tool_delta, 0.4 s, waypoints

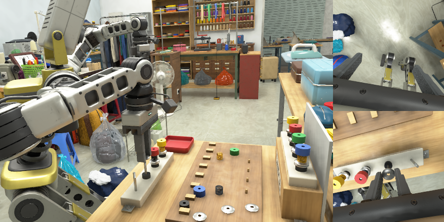R -72 289 632, 0 100 0, -32 0 -95, 27. L -119 165 1263, 0 100 0, 38 0 -92, 110. Base. Camera 377, -2 27 96, 100 6 0

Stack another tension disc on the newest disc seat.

R500500509500500500473 B500500500
